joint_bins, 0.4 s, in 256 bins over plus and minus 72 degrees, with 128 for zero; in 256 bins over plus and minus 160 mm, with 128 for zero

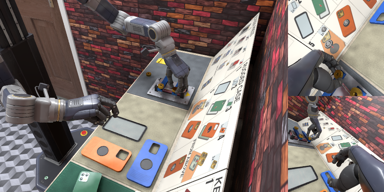R joints 55 -6 -33 116 57 -77 -61, 437 -139 142, 39 35 -85, 63 56 53, 37, tips 15 20 125, 24 73 125, 6 73 125, -10 40 66, -21 39 59. L joints 47 45 -73 86 39 -63 5, 559 170 67, -1 1 -100, -92 39 1, 18, tips 15 -30 124, 24 -63 125, 6 -63 125, -10 -42 57, -21 -41 52. Torso joints 609. Base. Camera 755 -508 635, -34 67 -66, 91 42 -3

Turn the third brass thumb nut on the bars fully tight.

128 128 128 128 128 128 128 99 128 128 128 128 128 128 128 128 128 128 128 128 128 128 128 117 145 135 93 193 114 27 8 128 129 128 128 128 128 128 128 128 128 127 127 128 128 128 128 128 128 128
